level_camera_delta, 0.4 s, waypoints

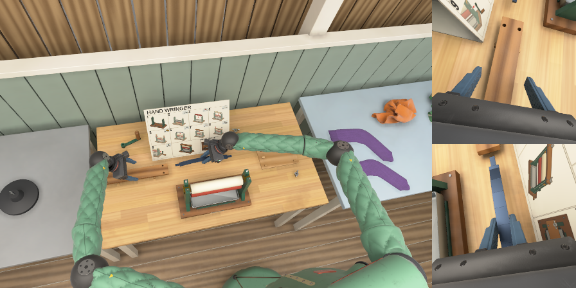R 75 1409 634, -55 82 -13, -21 0 98, 22. L -270 1396 551, 58 80 13, 21 0 -98, 82. Base. Camera 1462, 9 89 46, 100 -10 0

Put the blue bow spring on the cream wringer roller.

R522358429500500500487 L500500500 B500500500
